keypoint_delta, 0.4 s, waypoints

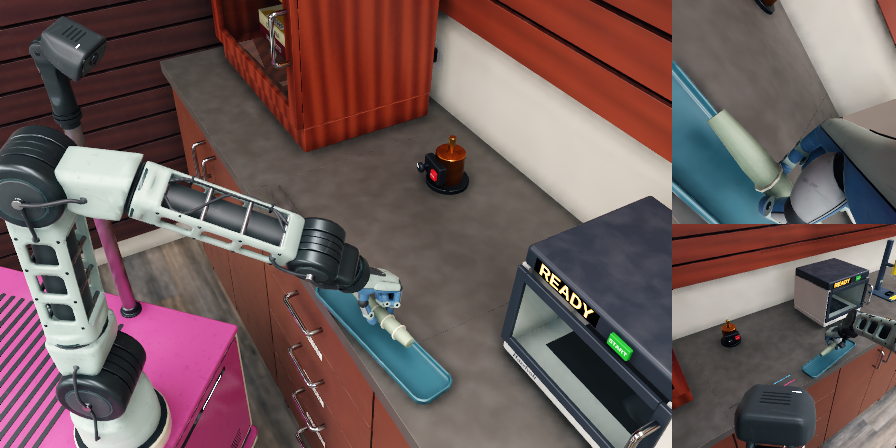R 72 888 755, 15 97 -21, 81 0 58, 13, tips 13 21 104, 13 57 106, 5 38 53, -8 34 48, -18 34 44. Camera 1856, -1 67 74, 100 1 0

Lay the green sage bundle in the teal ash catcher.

R503522502512500508490500493t502516496i502485496m500500500r500500500l500500500
